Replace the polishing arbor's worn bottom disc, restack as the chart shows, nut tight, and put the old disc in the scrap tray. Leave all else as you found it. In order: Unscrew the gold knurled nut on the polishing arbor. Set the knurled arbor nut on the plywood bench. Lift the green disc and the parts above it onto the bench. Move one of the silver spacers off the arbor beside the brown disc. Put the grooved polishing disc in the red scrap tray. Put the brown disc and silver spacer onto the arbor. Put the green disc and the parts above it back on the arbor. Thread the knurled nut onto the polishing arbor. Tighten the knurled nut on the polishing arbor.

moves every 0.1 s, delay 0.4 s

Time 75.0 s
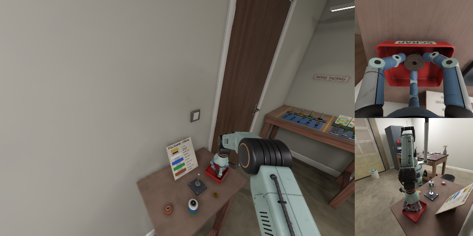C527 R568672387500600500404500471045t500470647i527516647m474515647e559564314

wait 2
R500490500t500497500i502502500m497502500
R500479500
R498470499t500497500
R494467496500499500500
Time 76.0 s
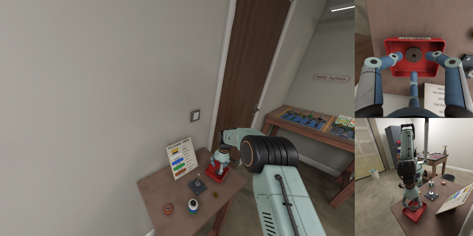C527 R567661387500600501405501470055t500464647i531518647m469518647e558558310

R458479474499488501500
R458479474499488501500
R458480473500488500500
R457482473500488500500
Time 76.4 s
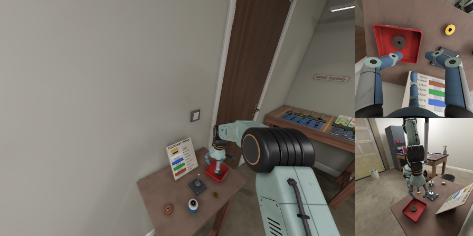C527 R552649377501600501411501455056t500464647i531518647m469518647e551545300

R456487472499487500500
R456495471499486500500
R457503471499487501500
R457510470499487501500
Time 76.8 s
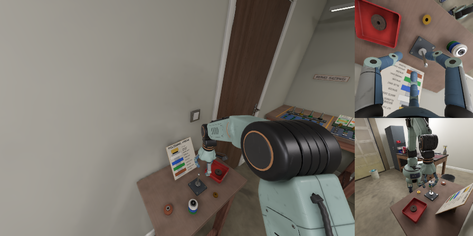C527 R533640365501600501420501440056t500464647i531518647m469518647e544536289

R458517470500487500500
R460522471500488500500
R461525472499488501500
R462527473499488501500
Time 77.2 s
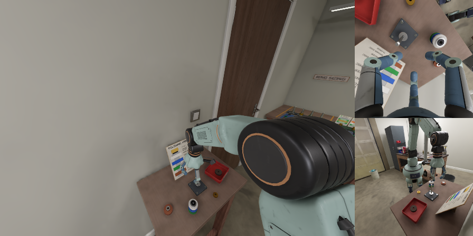C527 R514641352500600500434501424056t500464647i531518647m469518647e538532282

R465529474500488501500
R469531476500489500500
R480528484500493500500
R490523492500496501500
